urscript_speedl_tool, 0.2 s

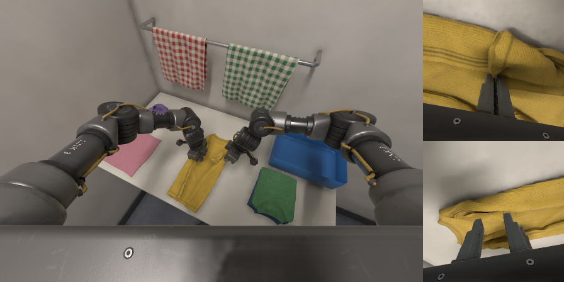R 79 663 358, -26 95 17, -51 2 -86, 31. L -57 737 383, 10 99 -4, 42 0 91, 2. Base. Head 0 56. Camera 759, 0 83 56, 100 0 0

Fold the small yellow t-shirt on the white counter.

speedl(in_tool([-0.007, 0.001, 0.003, -0.01, 0.00, -0.04]), a=5) # right
rq_move(183) # right
speedl(in_tool([0.009, 0.008, -0.030, -0.01, -0.08, -0.20]), a=5) # left
rq_move(255) # left
set_base([0.000, 0.000, 0.00])
set_head([0.00, 0.00])
